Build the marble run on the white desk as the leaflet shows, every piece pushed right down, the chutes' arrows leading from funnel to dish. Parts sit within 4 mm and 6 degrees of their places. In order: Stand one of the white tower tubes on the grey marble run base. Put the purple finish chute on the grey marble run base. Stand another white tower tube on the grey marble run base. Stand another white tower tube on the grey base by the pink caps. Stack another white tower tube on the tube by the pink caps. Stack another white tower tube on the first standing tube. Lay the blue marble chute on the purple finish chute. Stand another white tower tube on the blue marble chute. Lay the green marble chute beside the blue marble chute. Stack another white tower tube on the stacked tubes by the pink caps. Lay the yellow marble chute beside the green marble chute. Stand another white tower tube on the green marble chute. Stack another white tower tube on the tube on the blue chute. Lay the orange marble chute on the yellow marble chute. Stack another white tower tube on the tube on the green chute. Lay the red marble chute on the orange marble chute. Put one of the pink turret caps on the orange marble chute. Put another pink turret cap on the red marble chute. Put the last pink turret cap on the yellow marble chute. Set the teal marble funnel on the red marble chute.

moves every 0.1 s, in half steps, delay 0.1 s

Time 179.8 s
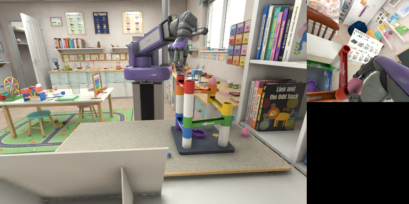C518 R529517429500600500450500414029t515525622i524569623m506570623r492528564l484531556e527472475

hold
R499504504498500501500
R498512506t501510498
R499514504498500501500
R498512501
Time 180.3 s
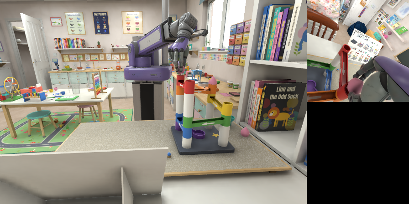C518 R529519429499600499450499414029t515525622i524569623m506570623r492528564l484531556e527474476

R498510501
R498510501i499495499m500496499
R498512501t501510498
R498512501t501509498
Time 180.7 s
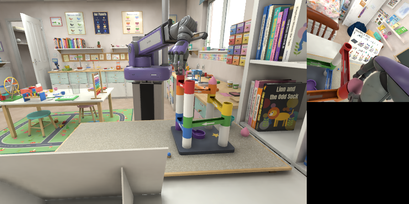C518 R529522429499600498450498414030t515525622i524569623m506570623r492528564l484531556e527477477

Rt501510497
hold
Rt501512497i499493499m500495498
Rt501513497m500494498
Rt501511497i499494499m500495498
R498500501t500503499i500498500m500498500r500500499
R498498501t500499500i500501500m500501500r500500501l501500500
Rr499500500l500500499
R498498499t500499500i500501500m500501500r500500499l499500500
Rt500499500i500501500m500501500r500500499l500500501
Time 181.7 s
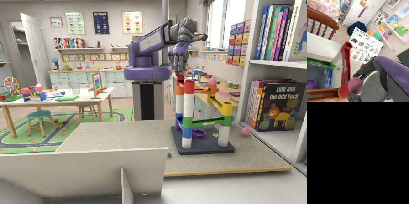C518 R529523429499600498450498414032t515524622i524571623m506571623r492528565l484531555e527477477

Rt500497500i500503500m500503500l500500501
R499498502t500495500i500505500m500505500r500500503l500500502
Rt500496500m500504500r500499505l500500508
R498498501t500498500r499502508l500500507
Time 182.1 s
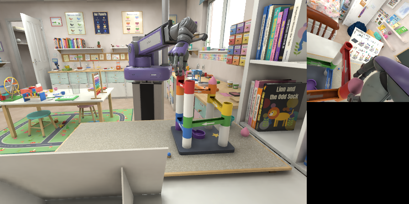C518 R529523429499600499450498414038t515521622i524574623m506574623r492528565l483531556e527477477

Rr499501506l500501510
hold
R498498501r500501503l499501505
Rr500501503l499501504
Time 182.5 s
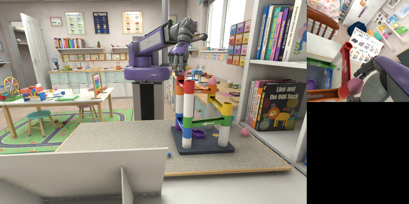C518 R529523429499600499450498414042t515519622i524576623m506576623r491529574l483531566e527477477

Rl500501502
Rr500501502l500501502
Rl501501502
R498488501t500497500i500503500m500503500
R498470501t500496500i500504500m500504500
R505454497500498500500
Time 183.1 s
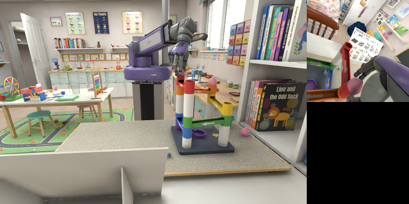C518 R529522429499600498450498414043t515519622i524577623m506577623r492531578l482532570e527476477

R517444491500494500500
R540462478500488500500
R565502465500482500500
R583534458500478500500
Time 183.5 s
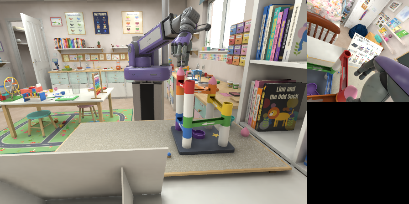C518 R535512426499600498455498411050t515515622i524580623m506580623r492531578l482532570e533470472

R590548458501476498500
R589552462501476498500
R587552466499476498500
R590554471499474498500
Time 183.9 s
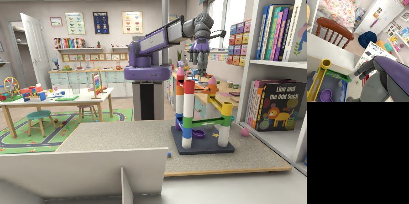C518 R552521418499600499469499405050t515515622i524580623m506580623r492531578l482532570e543475466

R590556479501474498500
R588560485501472498500
R586562490499470498500
R585566496499470498500
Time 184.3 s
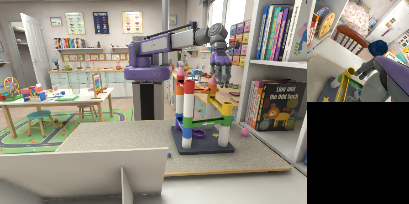C518 R572534412499600500488500401050t515515622i524580623m506580623r492531578l482532570e556485460

R584572504501470498500
R580574511501470498500
R574576518501468498500
R566580524501468498500
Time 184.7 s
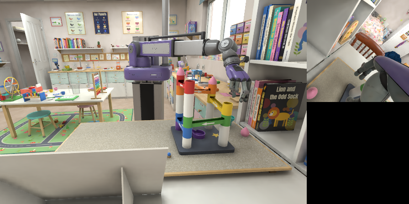C518 R590549412499600500510500401050t515515622i524580623m506580623r492531578l482532570e567498458

R557588525501472498500
R542588521499478498500
R525580514499484498500
R512564510
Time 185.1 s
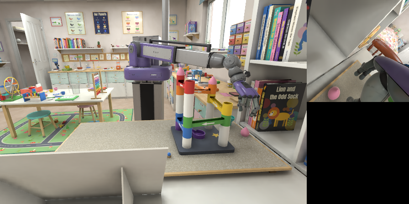C518 R603567417499600500530500405050t515515622i524580623m506580623r492531578l482532570e573514460

R503544505501496498500
R499524502
R498510501
hold
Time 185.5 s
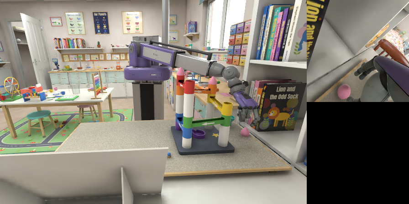C518 R604579418500600500535500406050t515515622i524580623m506580623r492531578l482532570e574523460

hold
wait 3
R500496500
hold
hold
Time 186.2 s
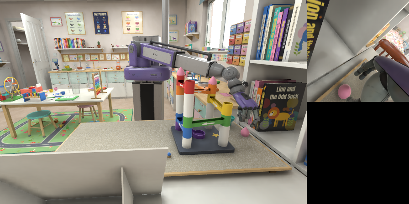C518 R605578418500600500534500406050t515515622i524580623m506580623r492531578l482532570e574523460

hold
R498514501
R499528502
R499534502
R498534501t500501500i500502500m500498500
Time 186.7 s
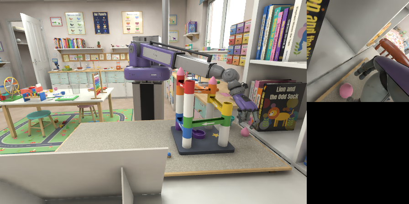C518 R605582418500600500534500406050t515515622i524580623m506580623r492531578l482532570e574526460

R498536501t500503500i500499500m500496500
R499532502t500505500i500496500m500495500
R499524502t500508500i499493500m500493500
R498514501t500509500i500492500m500495500
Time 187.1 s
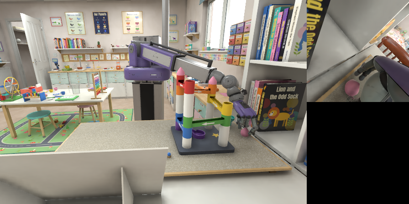C518 R605589418500600500534500406045t515518622i524579623m506577623r492531578l482532570e574532460

Rt500507500i500492500m500495500
Rt500502500i500494500m500496500
Rt500502499i499495499m500498499
Rt501514495i499491498m500493497r500499496l501499498
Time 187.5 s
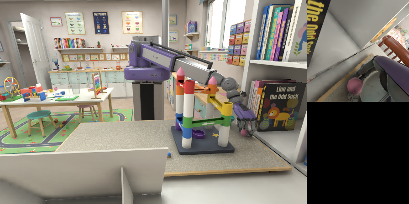C518 R605591418500600500534500406032t515524622i524571623m506571623r492531578l482532570e574534460

Rt503525491i498487497m499489496l501499496
Rr500499496
Ri498487497r500499496l502499496
Rt503522493r500499496l502500496
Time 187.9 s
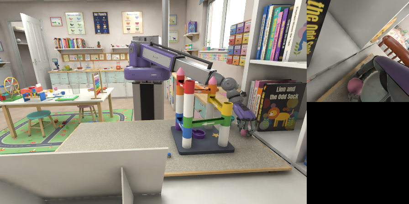C518 R605591418500600500534500406028t515526621i523569623m505569622r492530575l483531566e574534460

R498496499t502520493r500499496l501500496
R498482499t502519494i499488498m500491498r500499496l501499496
R496462499t502518495i499489498m501492498r500499496l500499496
R485442494t502517495r500499496
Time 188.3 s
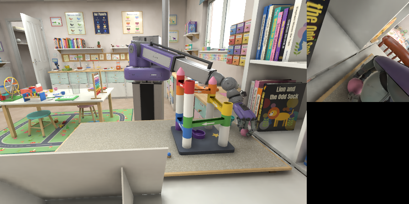C518 R605589418500600500534500406029t515526621i524569623m505569622r492529571l484530561e574531460

R473430486t501515496i499490498m500493498r500499496l500500498
R461420476t501514496i499491498m500494498r500500496l500501498
R454416472t501513496i499492498
R451416469t502512497i499493499m500495499r500500497
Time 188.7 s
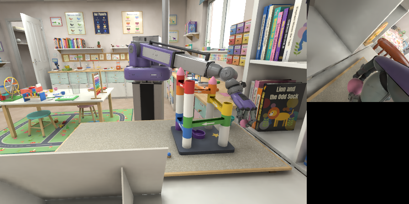C518 R600576414500600500534500406029t515525621i524569623m506569623r492528567l483530558e569521458

R451414469t502514496m500495498r500500497
R449412468t502516496i499491499m499493498
R449414468t502515496
R447416468t502514496
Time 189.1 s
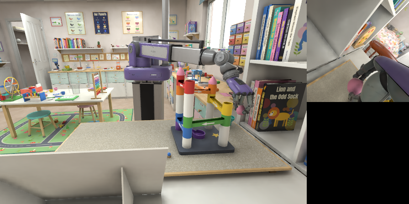C518 R588556407500600500534500406029t515525621i524569623m506570623r492528564l483531557e558502451

R444418464t502512497i498492498m500494498
R440422463t501511497m500495498
R439430461t501510498i499493499
R445462467t501512497i499493499
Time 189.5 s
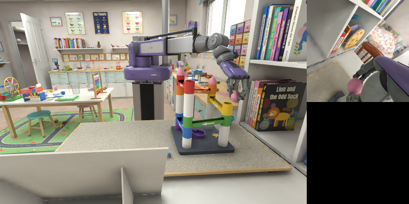C518 R576539399500600500535500406029t515525622i524569623m506569622r492528564l483531557e547488444

R457494475t502515496i499491499m500494499
R473516486
R489522495500502500500t501514496i499492498
R498514499t501512497m500495498
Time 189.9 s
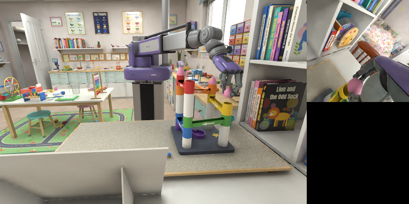C518 R569538394500600500535500406029t515525622i524569623m506569623r492528564l483531557e543488441

R499504502t501510498i499494499m500496499
Rt501509498
Rt501512497i499493499m500495499
hold
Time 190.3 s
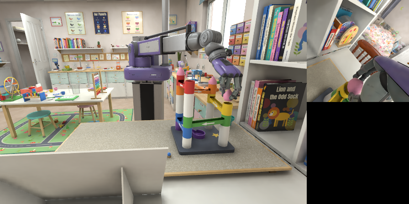C518 R568540394500600500534500406030t515525622i524569623m506569623r492528564l483531557e543490441

R499504502t501510497m500496498
R499510502t501509498i499494499
R499512502m501497499
R499512502t501511497
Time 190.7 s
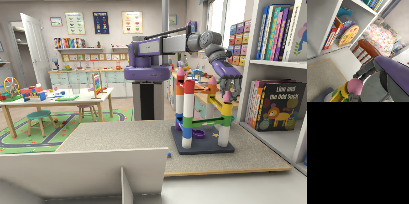C518 R569542394500600500534500406030t515524622i524569623m506569622r492528564l483531557e543492441

R499512502t501512497i499493499m500496499
R498510501
R498510501
R498510501
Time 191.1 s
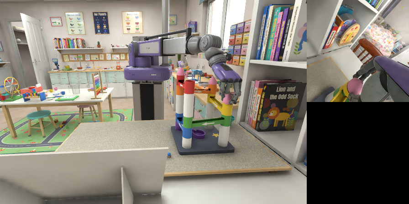C518 R569544394500600500534500406030t515525622i524569623m506570623r492528564l483531557e543494441

Rt501510498i499494499
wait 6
R498500501m500496499
R498496501t501504499i500497500m500498500r500500499
Rt500499500i500501500m500501500r499500500
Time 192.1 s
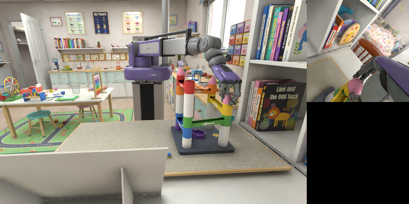C518 R569545394500600500534500406030t515525622i524569623m506570623r492528564l483531557e543495441

Rr499500500
Ri500501500m500501500r500500499
Rt500499500i500501500m500501500r501500500
Rt500498500i500502500m500502500
Rt500494500i500505500m500505500r500500502l500500502
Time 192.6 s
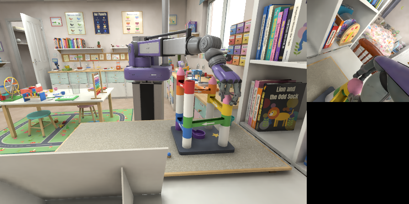C518 R569545394500600500534500406033t515523622i524571624m506571623r492528565l483531557e543494441

Rt500496500i500506500m500504500r499501505
Rt500498500i500504500r499501505l499500508
R499494502t500501500i500500499m500499500l500499508
R499478502t501498500i500502499m500503500r500501504l500500507
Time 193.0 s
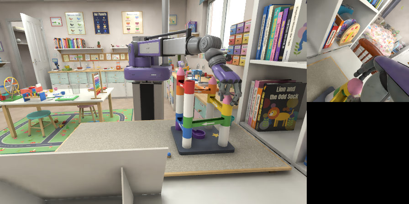C518 R569545394500600500534500406042t514519622i524577623m506576623r492529570l482531562e543494441

R499462504t501494500i500505500m500507500l500500505
R507448512t500491500i500509500m500510500r500501503l500501502
R519450527t500489500i500510500m500511500r499501503l500501502
R533488550t500490500i500509499m500510500r499501503l500501502
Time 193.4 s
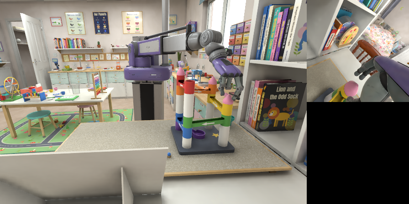C518 R570537396500600500534500406056t515512622i524583623m506583623r492530574l482531567e545487443

R546532570t500493500i500507499r499501503l500501502
R551556580l500501502
R549558579r500500501l500501502
R545560580
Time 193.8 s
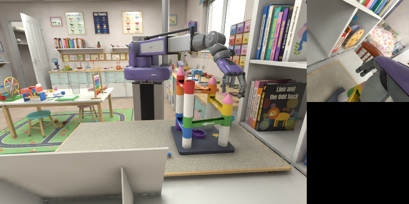C518 R580544410500600500534500406072t515504622i524591622m506591623r491531578l482532569e553495457

R541562581
R540564583
R536566582l501500501
R534568581
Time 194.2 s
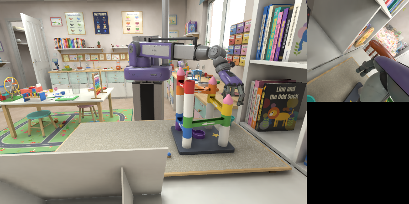C518 R588556425500600500534500406072t515504622i524592622m506591623r491531578l481532570e558504469

R531568578
R523564563
R514558544
R506546523
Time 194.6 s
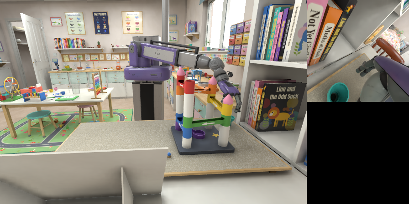C518 R595572442500600499534500406073t515504622i524592622m506591623r491531579l482532570e564518484

R500532508
R498516501
R498504499
hold
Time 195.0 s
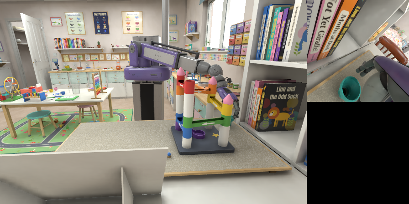C518 R596578444500600500534500406073t515504622i524592622m506591623r491531579l482532570e564522485

hold
R498514499t500502500i500497501m500498500
R496528499t500505500i500495501m500495500
R496526499t500508500i500492501m500492500
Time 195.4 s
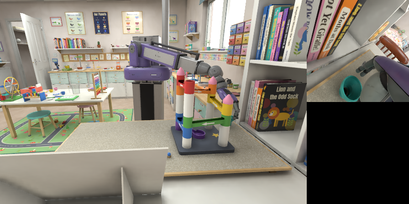C518 R596581444500600500534500406069t515506622i524589623m506590623r491531579l482532570e564525484

R498516499t500510500m500490500
Ri500496500m500495500
Rt500499500i500497500m500496500
Rt500494500i500501500m500500499
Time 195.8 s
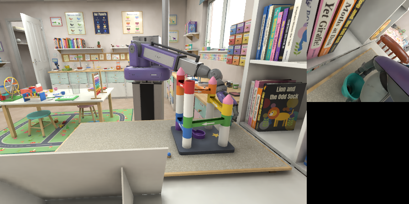C518 R596584443500600500534500406055t515512622i524584623m506583623r491531579l482532570e564527484

Rt500507499i499497500m500494499r500500498l500500499
Rt501523496i499489499m500487497r500499496l501499497
Rt502533492i499483499m500482496l502499496
Rt502529493i499485499r500499496l502500496
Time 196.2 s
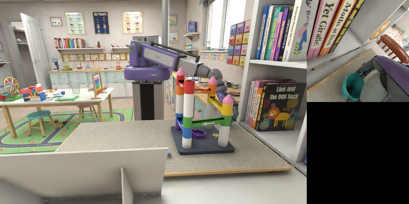C518 R596584443500600500534500406052t515513622i524581623m506580622r491531576l482531568e564527484

Ri498485499m500482496r500499496l502500496
R498496501t501523495i498487499m499484497r500499496l501499496
R498480501t501522495i499488499m499485497r500499496l501499496
R498462499t501519496i499490499m500488497r500499496l501499496
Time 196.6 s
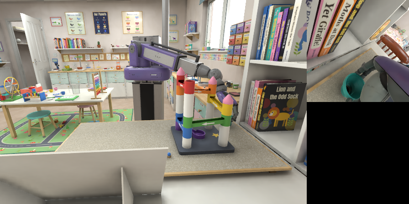C518 R596582444500600500534500406052t515513622i524580623m506579623r491529572l484530562e564525484

R496440493t501517497i499492500m500490498r500499496
R492422485t501514498i499494500m500491499r500499496l500500498
R485412473t500511498i500495500m500492499r500499496
R480408461t500510499r500500496l500501499
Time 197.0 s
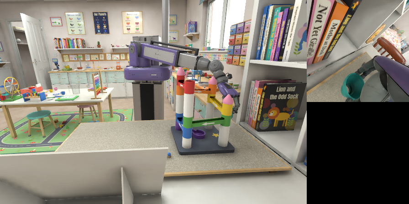C518 R595569441500600500534500406053t515513622i523581623m506580623r492528569l484530559e563517483

R474410448t500510498r500500496l500501499
R470414441l500501499
R464420437i499495500r500500497
R460426438t500510499
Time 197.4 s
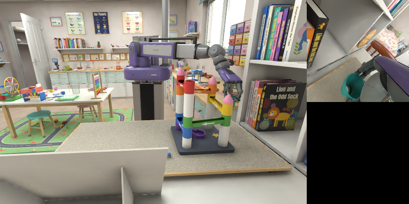C518 R589551430500600500534500406053t515513622i524581623m506580623r492528566l483531557e559501474

R452428436r500501498
R449432435r500501498
R444434437t500511498
R439436438
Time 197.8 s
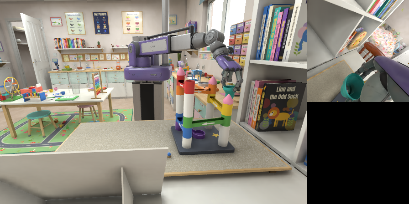C518 R579536416500600500534500406053t515512622i524581623m506579623r492529564l483531556e552488462

R432440440
R429444443
R424444448
R420444453
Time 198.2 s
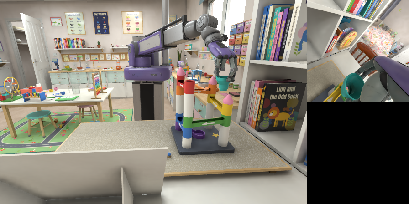C518 R563522402500600500534500406053t515512622i524581623m506580623r492529564l483531556e537475448

R416444460t499511498
R412444467
R410446473
R413448478
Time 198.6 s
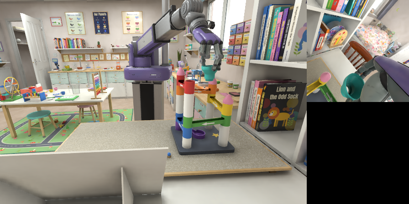C518 R545510394500600500534500406053t515512622i524581623m506580623r492529564l483531556e522466442

R421468485
R436490491
R461510497
R485518502
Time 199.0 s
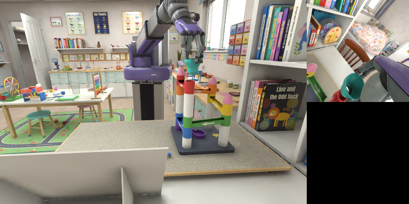C518 R532507391500600500534500406053t515512622i524581623m506580623r492529564l483531556e512462440

R496514501
hold
hold
hold
R501504504499500504500
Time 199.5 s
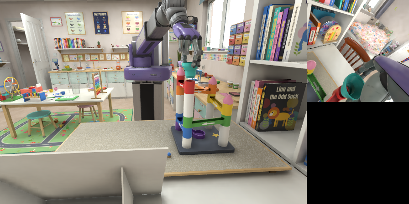C518 R531509391500600500534500406053t515512622i524581623m506580623r492529564l483531556e511465440

R501510504498500506500
R499512502
R498510501499500502500
R498512501
